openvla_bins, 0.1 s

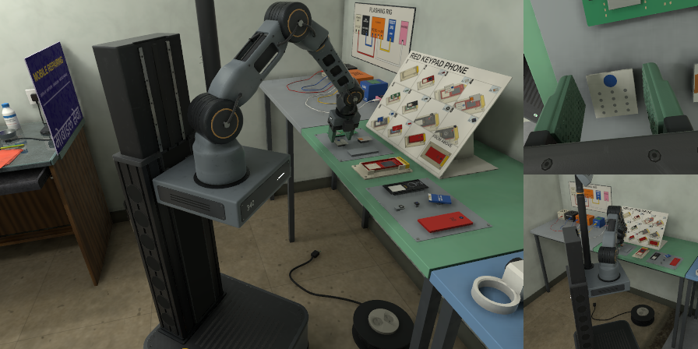R 283 -141 1294, -2 68 73, 97 -15 17, 53. Base. Camera 540, -6 -88 -48

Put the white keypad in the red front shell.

128 128 129 128 128 128 145 128 128 128
